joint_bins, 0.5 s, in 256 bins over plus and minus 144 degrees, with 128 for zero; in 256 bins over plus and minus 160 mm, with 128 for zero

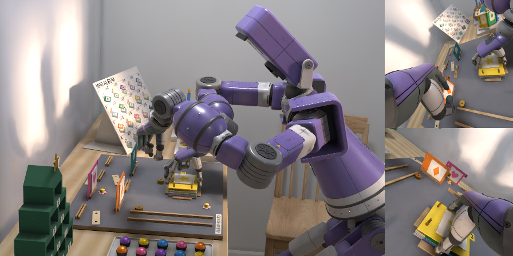R joints 123 12 -100 120 45 -93 108, 450 69 51, 7 1 -100, 100 4 7, 87, tips 14 -5 124, 23 98 127, 6 96 126, -10 43 56. L joints 107 63 -53 98 99 -80 -21, 534 252 184, 0 1 -100, -58 82 1, 7, tips 18 -31 107, 18 -63 108, 7 -43 74, -10 -40 66. Torso joints 328. Base. Camera 365 1854 763, 4 -96 -28, -100 -5 6

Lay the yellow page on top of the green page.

127 128 128 128 127 128 128 191 129 128 128 128 128 128 128 128 128 128 128 128 128 128 128 128 128 128 128 17 128 128 128 128 128 128 128 128 128 128 128 128 128 128 128 128
